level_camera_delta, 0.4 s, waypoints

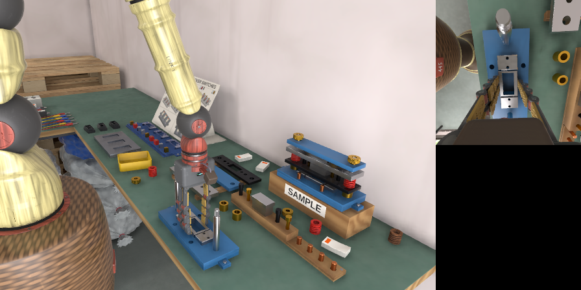R -50 524 734, 0 100 0, 83 0 56, 45. Base. Camera 570, 1 38 92, 100 -2 0

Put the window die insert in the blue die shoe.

R499501500500501500515 B500501500
